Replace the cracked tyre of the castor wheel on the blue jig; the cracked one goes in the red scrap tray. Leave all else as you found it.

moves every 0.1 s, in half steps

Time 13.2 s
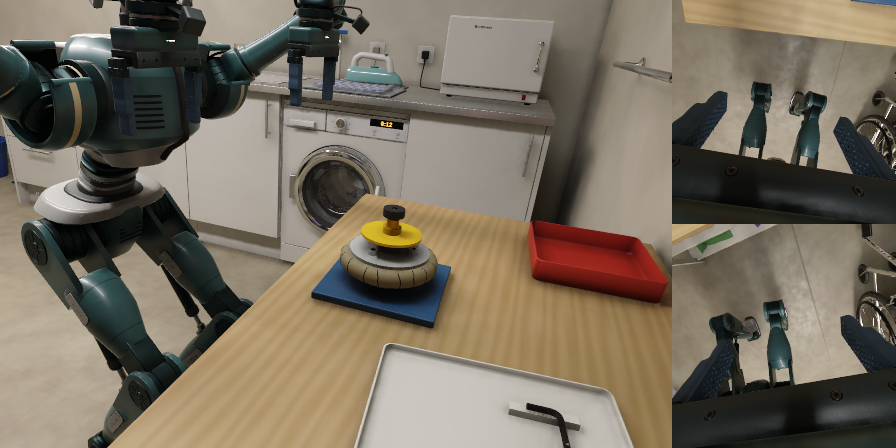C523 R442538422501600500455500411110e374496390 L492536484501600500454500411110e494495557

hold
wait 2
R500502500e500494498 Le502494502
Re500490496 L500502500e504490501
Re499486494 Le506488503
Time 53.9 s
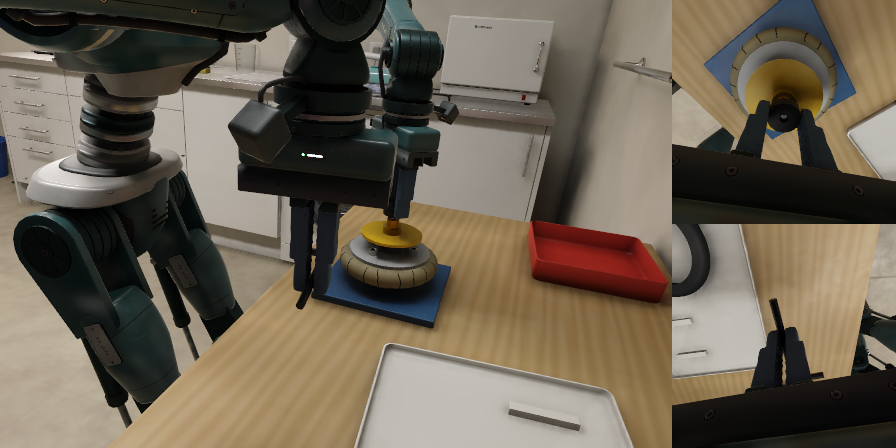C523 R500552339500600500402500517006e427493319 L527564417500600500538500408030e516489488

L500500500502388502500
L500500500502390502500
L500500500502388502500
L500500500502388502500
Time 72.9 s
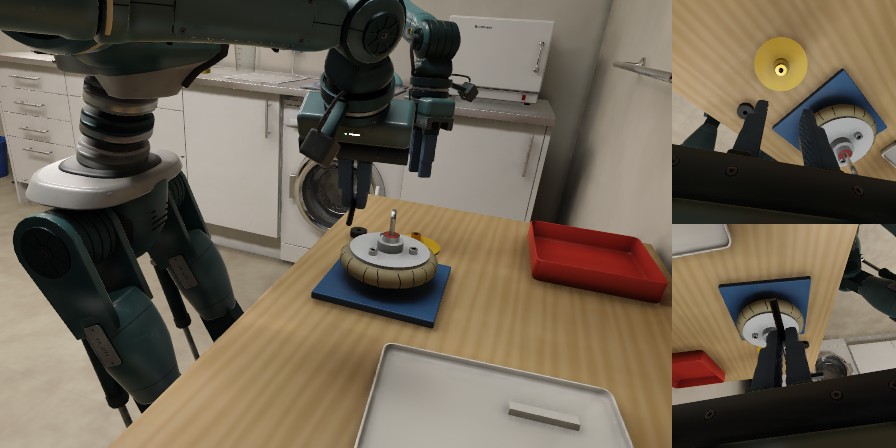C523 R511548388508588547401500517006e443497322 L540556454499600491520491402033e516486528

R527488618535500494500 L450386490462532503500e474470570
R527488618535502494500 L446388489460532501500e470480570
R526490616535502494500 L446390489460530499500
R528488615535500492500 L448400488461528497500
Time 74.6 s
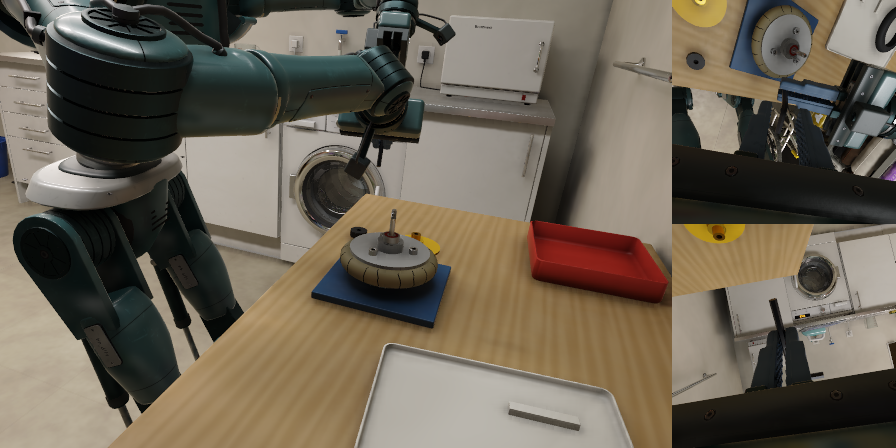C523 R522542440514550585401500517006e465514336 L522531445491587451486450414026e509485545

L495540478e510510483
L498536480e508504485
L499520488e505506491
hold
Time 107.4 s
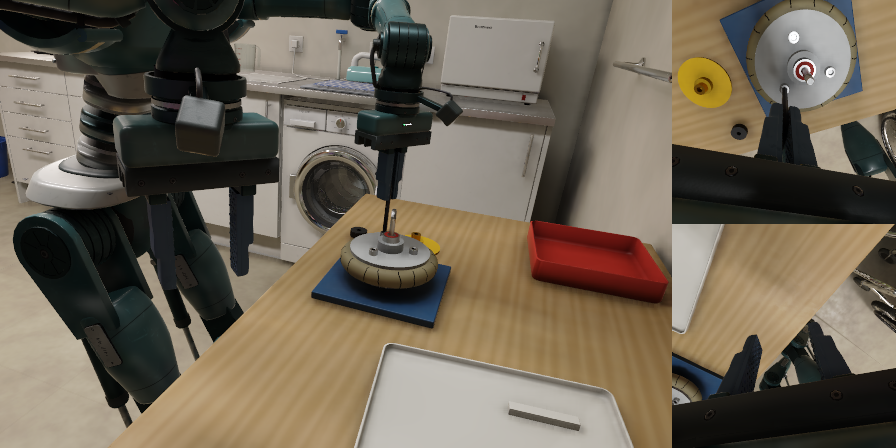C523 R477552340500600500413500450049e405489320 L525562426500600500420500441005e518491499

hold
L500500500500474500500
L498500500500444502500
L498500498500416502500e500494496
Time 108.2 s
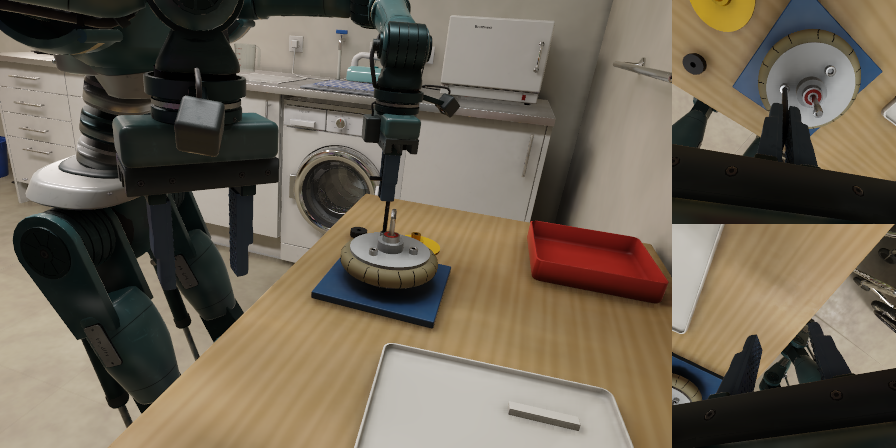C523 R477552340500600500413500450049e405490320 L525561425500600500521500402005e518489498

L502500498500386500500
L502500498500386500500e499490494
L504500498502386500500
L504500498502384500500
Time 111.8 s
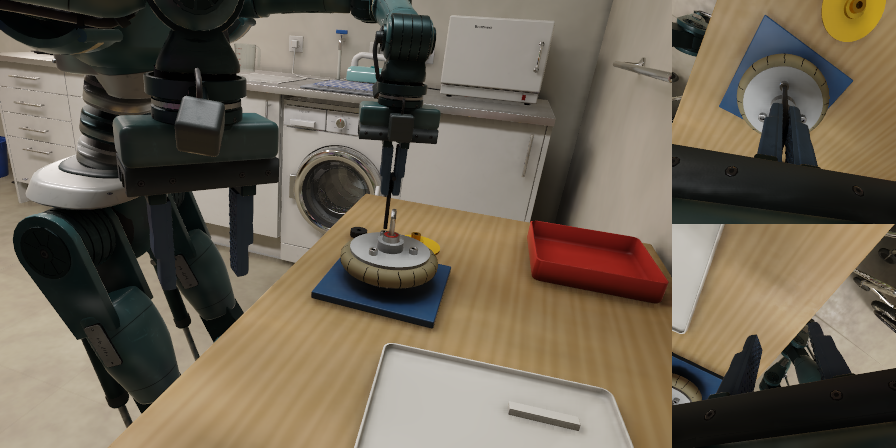C523 R477552340500600500413500450049e405489320 L526559425501600500599499488005e517487497

L496500500498616500500
L496498502500614500500
L496500502500614500500
L496500502500616500500
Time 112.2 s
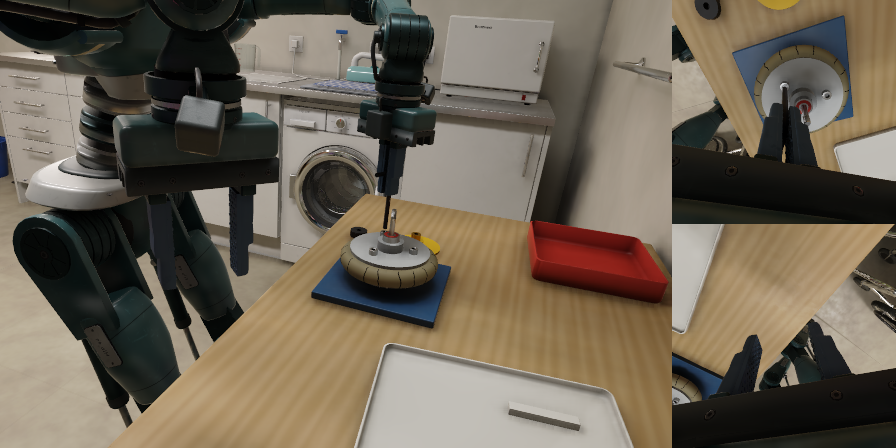C523 R477551340500600500413500450049e405490320 L525559425500600500555500417005e518488498

L499500504500616500500
L499500504500614498500
L500500504498614498500e501496506
L502500504498616500500
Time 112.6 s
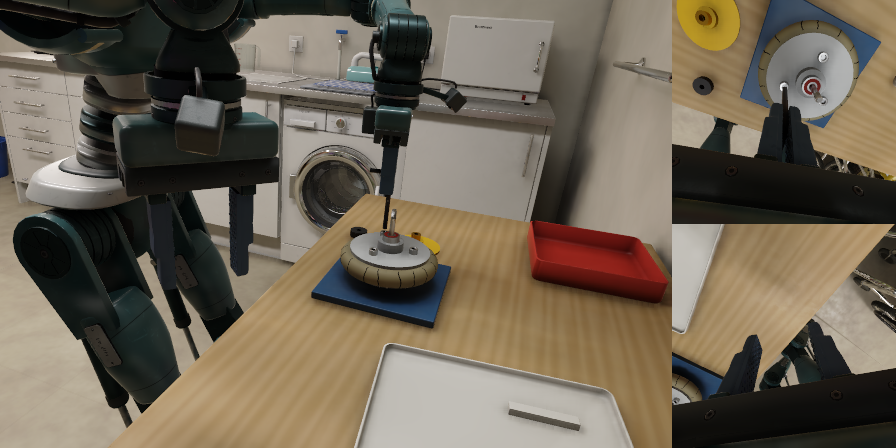C523 R477551340500600500413500450049e405489320 L525559426500600500482500402005e518489499

L502500504500612500500
L502500504500594500500
L502500502500570500500
L500500500500540498500
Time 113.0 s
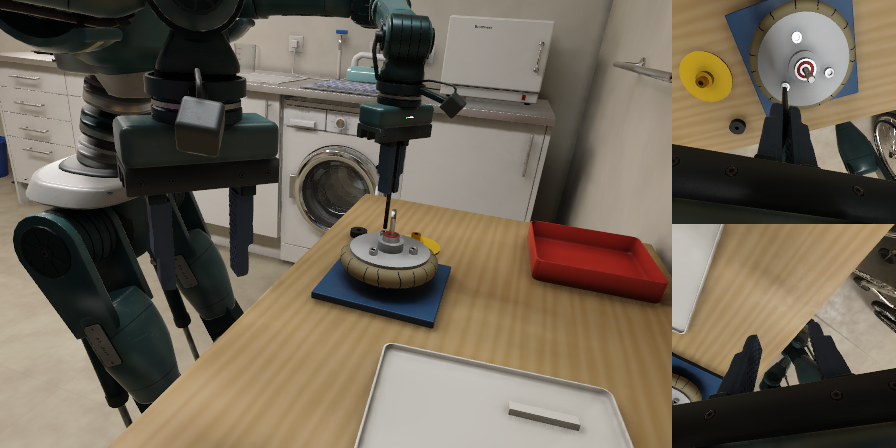C523 R477552340500600500413500450049e405489320 L525559427500600500421500439005e518489500

L500500500500518498500
L500500500500506500500
L500500500
hold
hold
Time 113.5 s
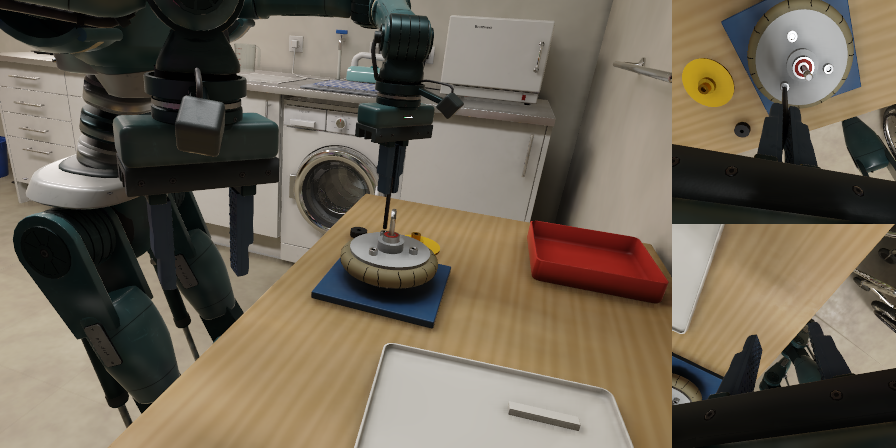C523 R477552340500600500413500450049e405489320 L525559427500600500418500443005e518489500

L500504500
L500508500
L500510500
L500510500
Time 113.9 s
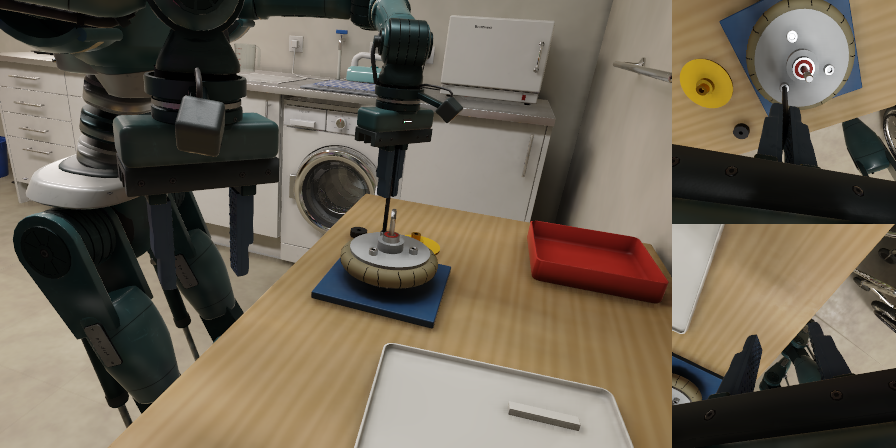C523 R477552340500600500413500450049e405489320 L525561427500600500418500443005e518490500

hold
L500502500
hold
hold
L500500500500472500500
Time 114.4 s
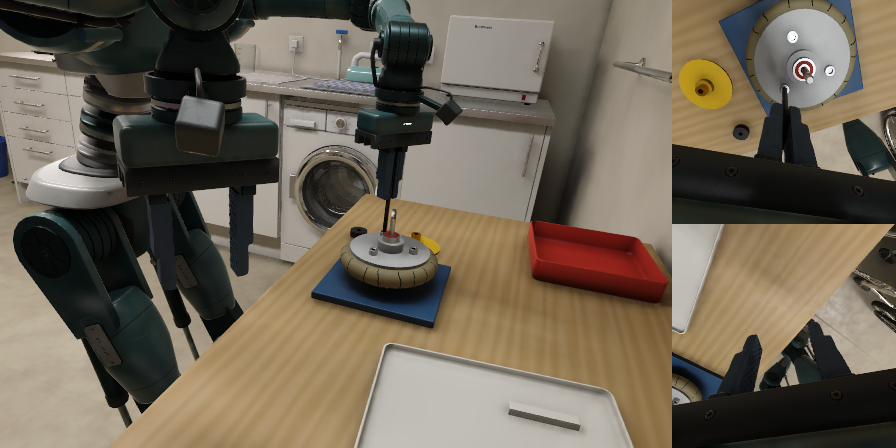C523 R477552340500600500413500450049e405489320 L525561427500600500420500440005e518491499

L498500500500442500500
L498500498500414500500
L498500496500394502500
L500500496500386502500
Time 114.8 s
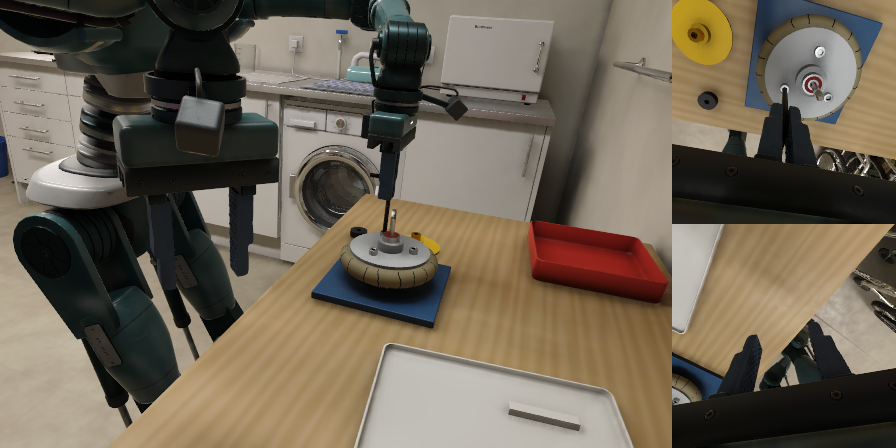C523 R477552340500600500413500450049e405489320 L525561426500600500476500403005e518491499

L500500496500384502500
L500500496500382500500e499490492
L501500496502382500500
L502500498500382502500
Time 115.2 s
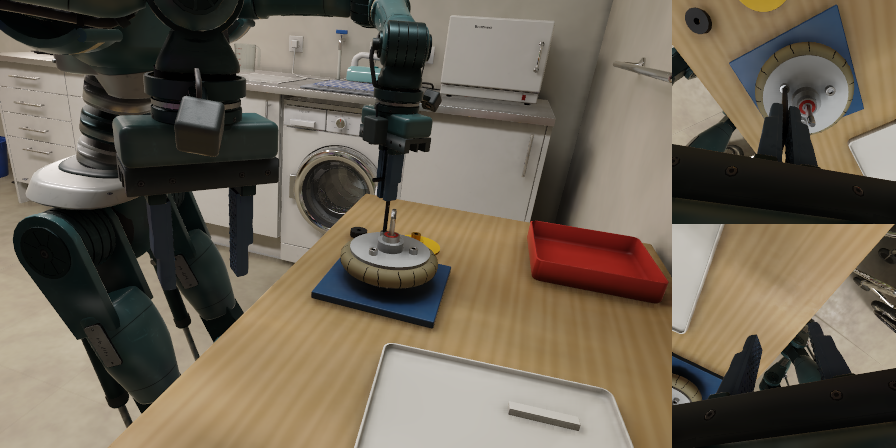C523 R477552340500600500413500450049e405489320 L525561425500600500560500420005e518489498

L502500498500382502500
L504500498500384500500
L504500500502384500500
L504500500502382502500
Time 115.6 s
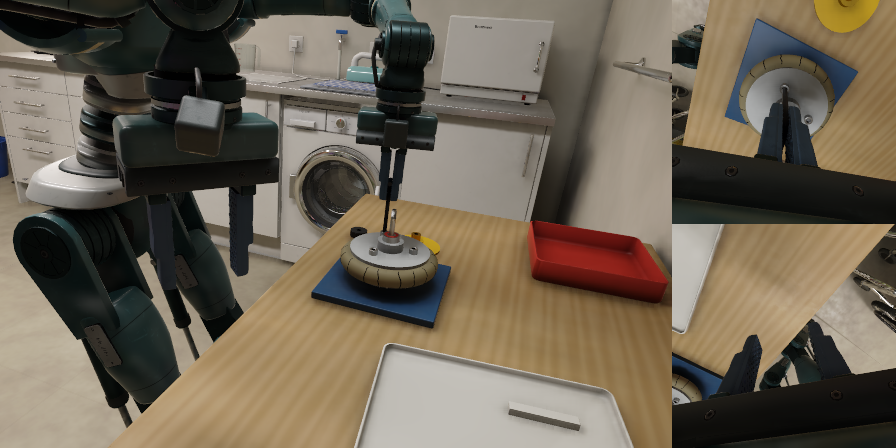C523 R477552340500600500413500450049e405489320 L526561425500600500600500496005e518489497

L504500501500382502500
L502500502500382500500e500488496
L502500502502382500500
L502500504502384502500
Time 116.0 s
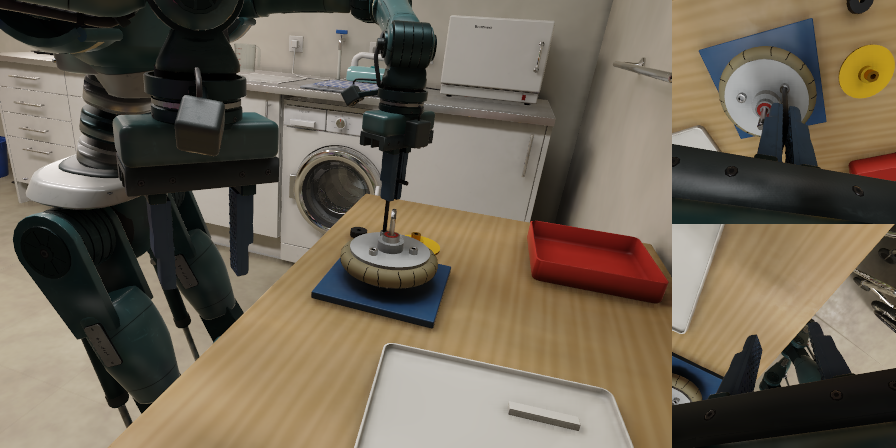C523 R477552340500600500413500450049e405489320 L526561425500600500566500575005e517487497

L502500504500382502500
L500500504500382500500
L500500504502384500500
L500500504502382502500
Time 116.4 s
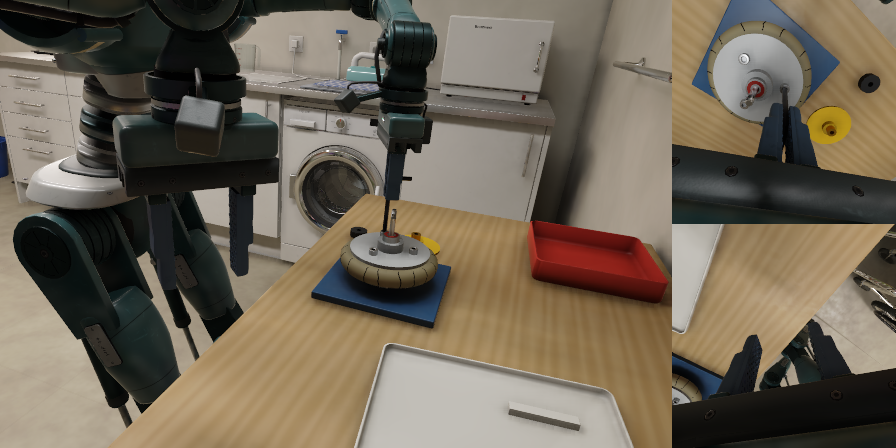C523 R477552340500600500413500450049e405489320 L527561426500600500483500599005e517486497

L499500504500382502500
L499500504500382500500e498482500
L496500502502386502500
L498500502502406502500
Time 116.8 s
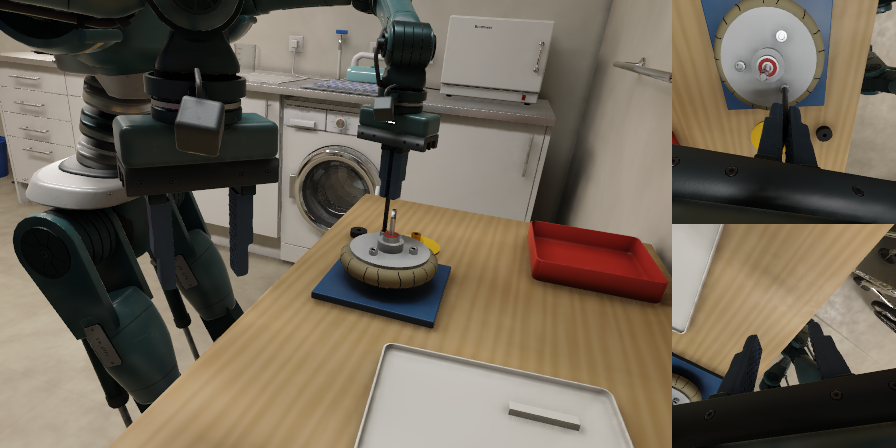C523 R477552340500600500413500450049e405490320 L526561427500600500415500552005e517483497

L498500500500428500500
L498498500500460500500
hold
hold
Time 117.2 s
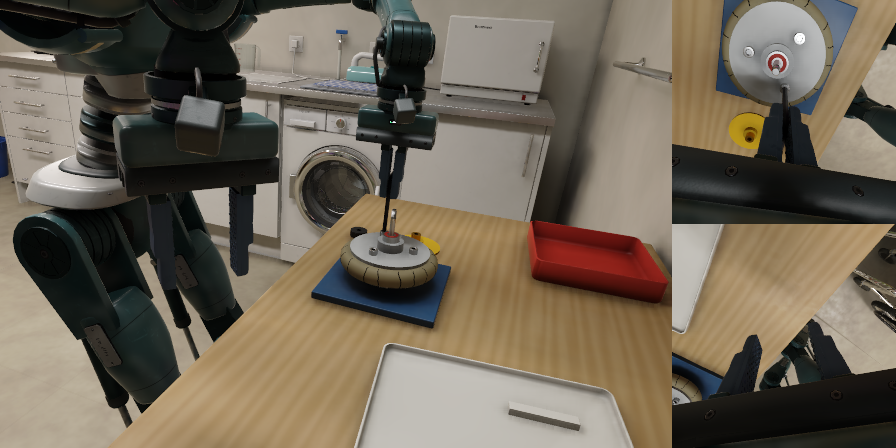C523 R477552340500600500413500450049e405489320 L526561427500600500404500529005e517482497

L500500500500500500500
hold
hold
L500492500500504500500
L500484500500512500500
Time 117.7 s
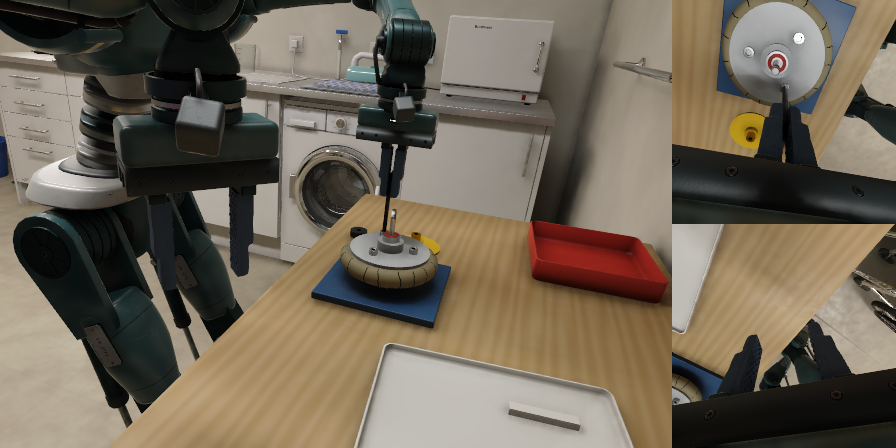C523 R477552340500600500413500450049e405489320 L526560427500600500405500530005e517481497

L502480500500528500500
L502480500500548500500
L502480500500576500500
L504482498500600500500
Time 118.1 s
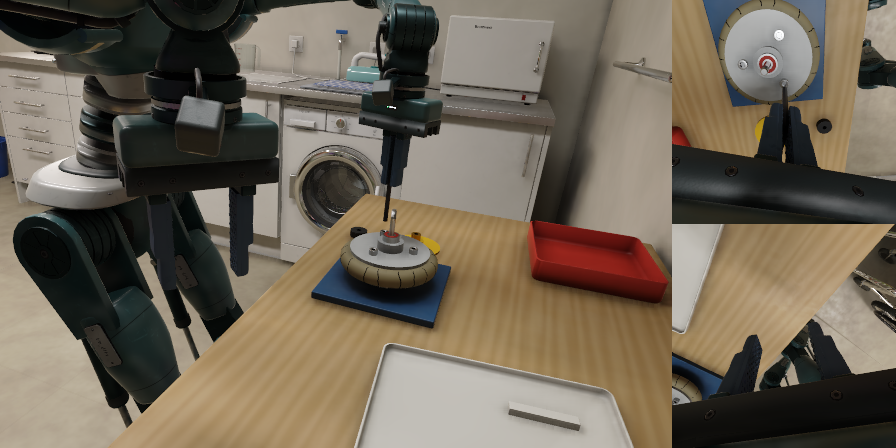C523 R477552340500600500413500450049e405489320 L526555427500600500429499570005e517480498

L507490491498610498500
L510498485498614498500
L515500476500614500500
L521500471500612500500
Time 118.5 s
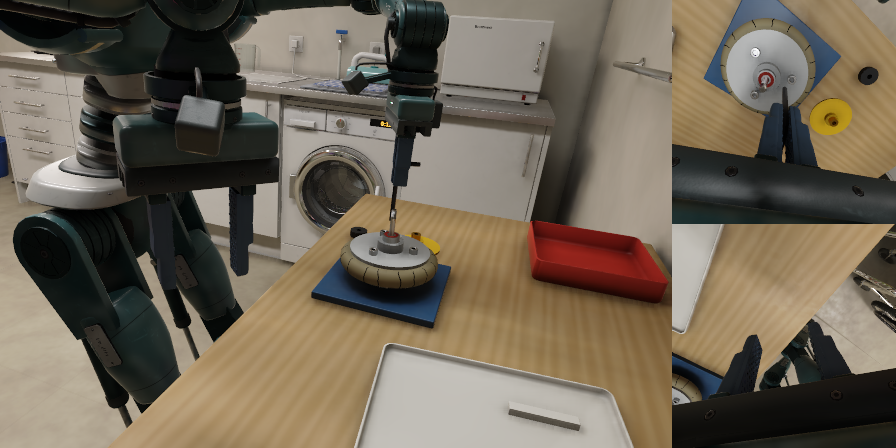C523 R477551340500600500413500450049e405489320 L529555423500600501506499600005e517483495

L522500465498614498500
L524500465498614498500
L522500465498614498500
L518500469500612498500
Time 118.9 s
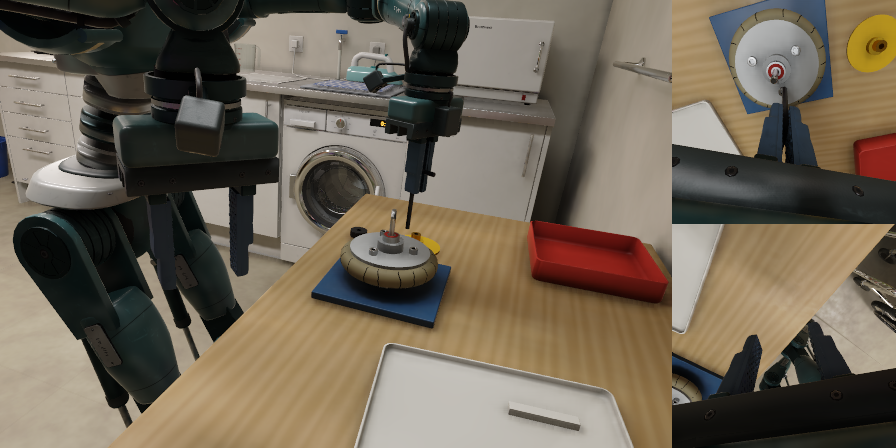C523 R477552340500600500413500450049e405489320 L534555415500600500580500561005e515487488

L513500476500612498500
L508498485498614500500
L503500494498614500500
L498500498500614498500
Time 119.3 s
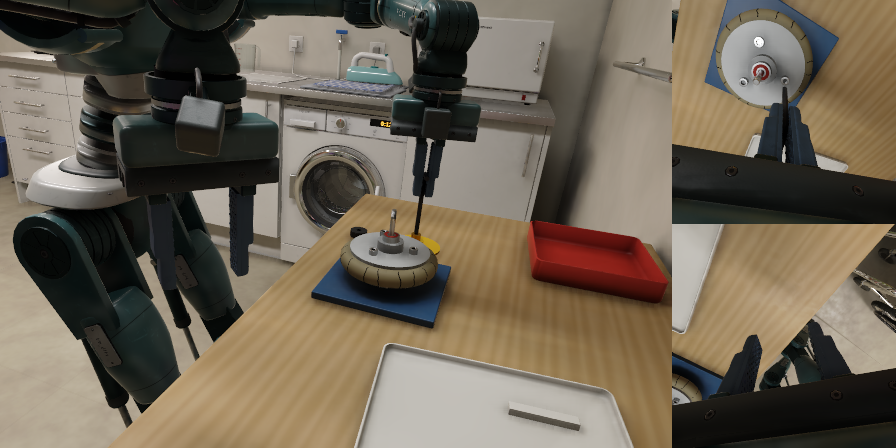C523 R477552340500600500413500450049e405489320 L536555412500600500598500480005e514490484

L494500501500614498500
L496500502500614500500
L498500502500614500500
L498500502498612500500
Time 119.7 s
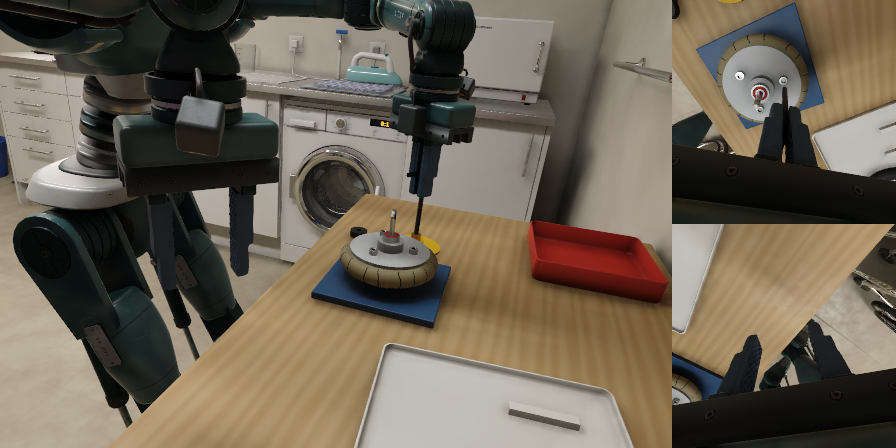C523 R477552340500600500413500450049e405489320 L535555413500600500548500412005e514491484

L499500504498614500500
L501500506500614498500
L500500504500612498500
L500500504500608500500
